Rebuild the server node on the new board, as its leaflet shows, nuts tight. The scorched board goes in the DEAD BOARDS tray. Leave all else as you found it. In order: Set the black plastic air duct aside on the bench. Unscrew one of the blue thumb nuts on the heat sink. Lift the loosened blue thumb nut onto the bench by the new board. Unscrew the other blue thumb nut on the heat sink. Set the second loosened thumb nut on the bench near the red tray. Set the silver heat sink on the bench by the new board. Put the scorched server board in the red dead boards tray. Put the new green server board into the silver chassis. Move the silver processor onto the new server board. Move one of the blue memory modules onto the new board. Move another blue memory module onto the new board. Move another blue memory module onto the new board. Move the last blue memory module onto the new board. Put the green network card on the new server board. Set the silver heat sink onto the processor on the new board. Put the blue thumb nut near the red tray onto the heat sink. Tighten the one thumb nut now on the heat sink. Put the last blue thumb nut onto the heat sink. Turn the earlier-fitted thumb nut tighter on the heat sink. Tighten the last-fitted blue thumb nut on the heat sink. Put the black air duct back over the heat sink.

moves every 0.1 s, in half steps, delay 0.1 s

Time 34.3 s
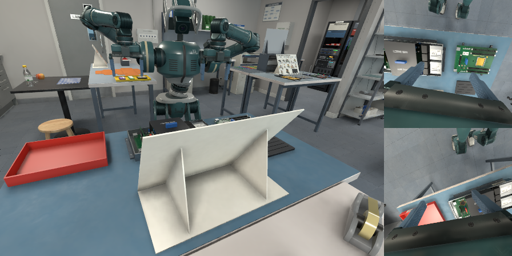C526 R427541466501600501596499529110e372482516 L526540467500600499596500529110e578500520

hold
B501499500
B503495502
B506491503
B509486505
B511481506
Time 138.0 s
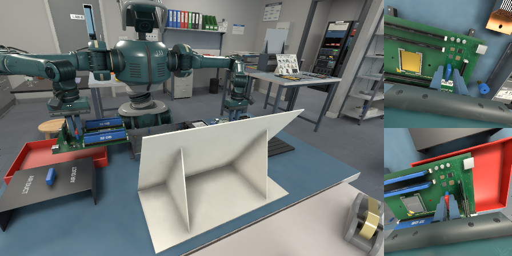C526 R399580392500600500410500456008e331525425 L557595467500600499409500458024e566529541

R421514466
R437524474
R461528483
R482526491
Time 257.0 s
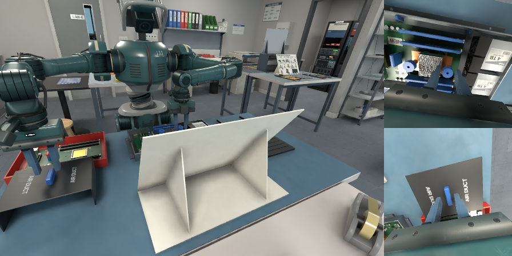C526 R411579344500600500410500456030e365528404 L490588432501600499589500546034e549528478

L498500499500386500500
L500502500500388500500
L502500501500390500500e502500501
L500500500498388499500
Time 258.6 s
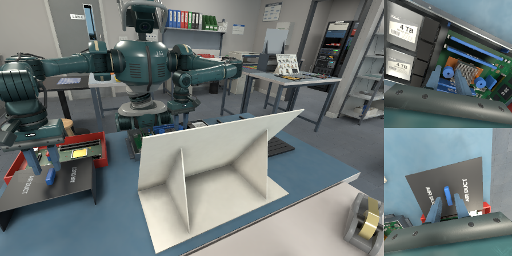C526 R411579344500600500410500456030e365528404 L490589432500600499423499436034e549529478

L500500500500388500500
L500500500500390500500
L500500500500424500500
L500500500500470500500
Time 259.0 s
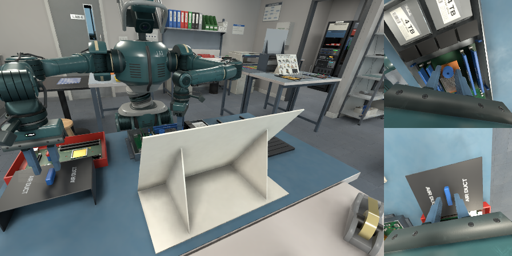C526 R411579344500600500410500456030e365528404 L490589432500600499495499400034e549530479

hold
hold
L500500500500500500485
hold
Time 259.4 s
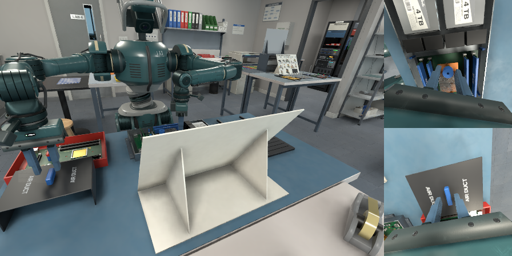C526 R411579344500600500410500456030e365528404 L490589432500600499508499400034e549530479

hold
hold
hold
hold
L500500500500518500495
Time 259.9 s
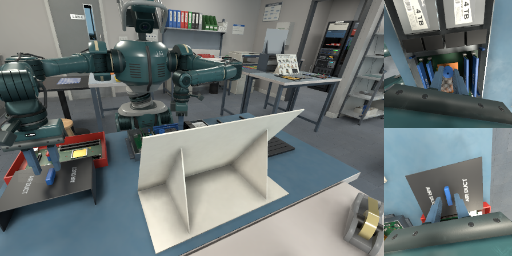C526 R411579344500600500410500456030e365528404 L490589432500600499509499400023e549530479

L500500500501562498500
L500500500501596498500
L500500500500610500500
L500500500500612500500e502490501
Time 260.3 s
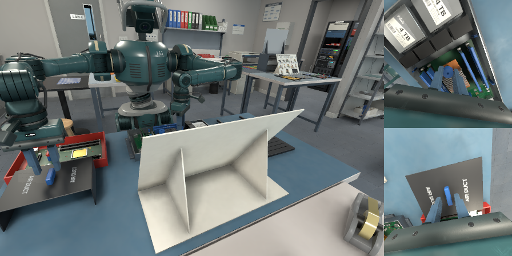C526 R411579344500600500410500456030e365528404 L490589432500600499459499409023e549530478

L500500500500612500500
L499500502501614498500
L499500502500612500500
L499500502500612500500
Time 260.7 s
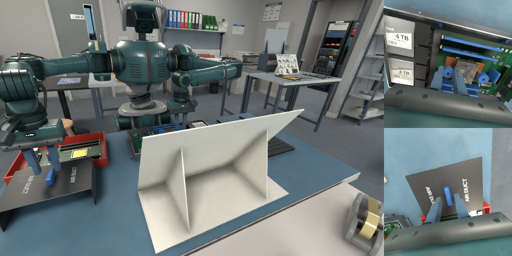C526 R411579344500600500410500456030e365528404 L490589432500600499405500469023e549529478

L500500500501614498500
L502500501501614498500
L502500501500612500500
L502500501500612500500e502494501
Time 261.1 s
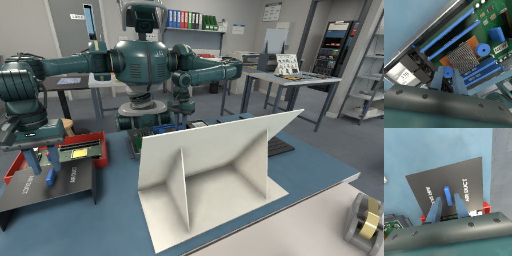C526 R411579344500600500410500456030e365528404 L490589432500600499413501550023e549529478

L502500501501612498500
L502500501501612498500
L502500501500612500500
L502500501500612500500
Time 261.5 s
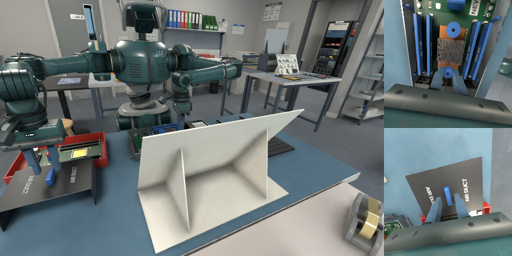C526 R411579344500600500410500456030e365528404 L490589432500600499479501598023e549529478

L502500501500612500500e499494497
L502500501500612500500
L502500501500612500500
L502500501500612500500
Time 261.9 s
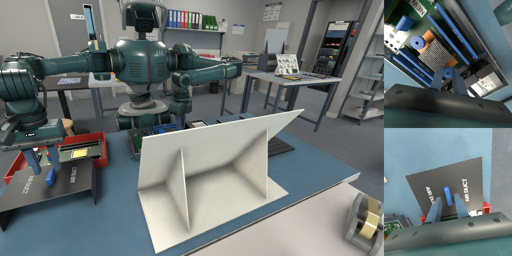C526 R411579344500600500410500456030e365527404 L490589432500600499559501581023e549528478

L502500501500612500500
L500500500500612500500
L500500500500612500500
Re500502500 L500500500500612500500e498492499
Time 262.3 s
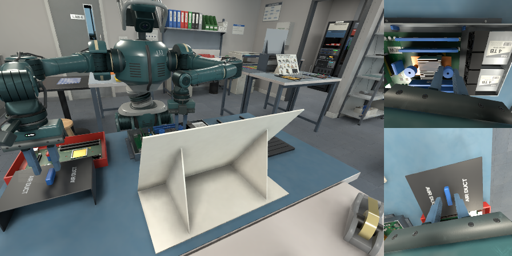C526 R411579344500600500410500455030e365527404 L490589432500600499599500511023e549528478

L500500500500614500500
L500500500500596500500
L500500500500552500500
hold
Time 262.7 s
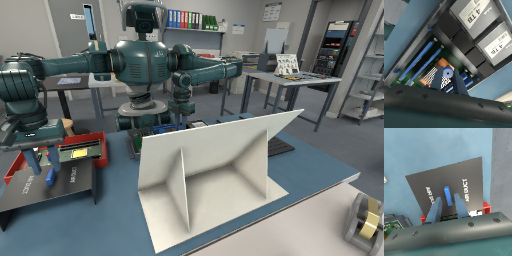C526 R411579344500600500410500456030e365528404 L490589432500600499581499442023e549527478

hold
L500500500500500500511
hold
hold
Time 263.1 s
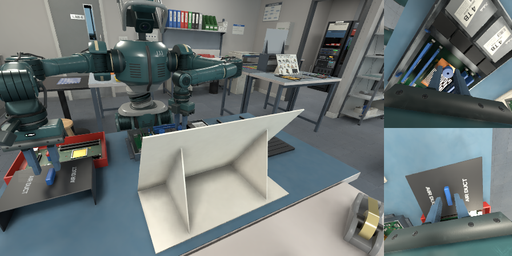C526 R411579344500600500410500456030e365528404 L490589432500600499579499439032e549528478

hold
L500500500500496500500
L500500500498462499500
L500500500498418499500
